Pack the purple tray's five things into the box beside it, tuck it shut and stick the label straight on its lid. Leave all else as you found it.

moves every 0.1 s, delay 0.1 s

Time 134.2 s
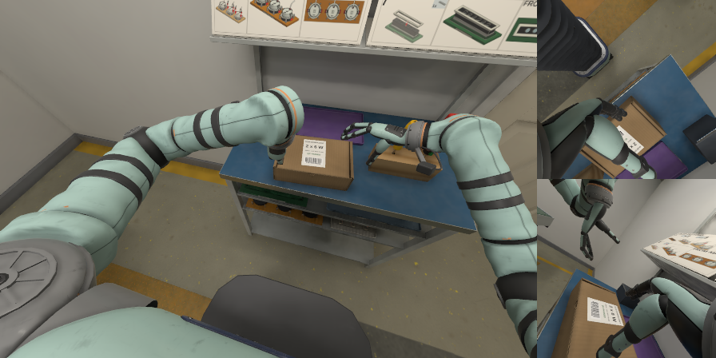C556 R554596340459590516434459563081t513489603i518586605m504589606e602592250 L501586342515541590503409541081t513510603i518413605m503411606e430569317

hold
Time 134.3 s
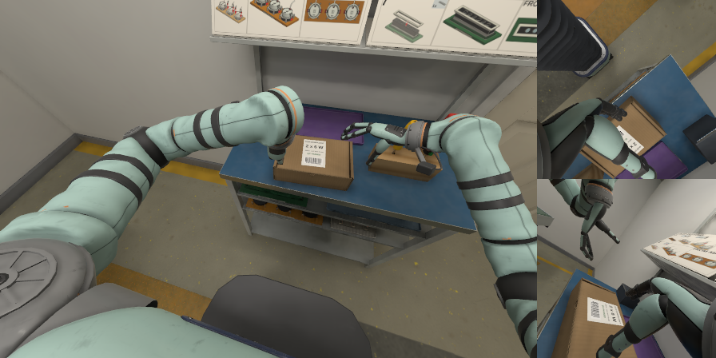C556 R554596340459590516434459563081t513489603i518586605m504589606e602592250 L501586342515541590503409541081t513510603i518413605m503411606e430569317

done
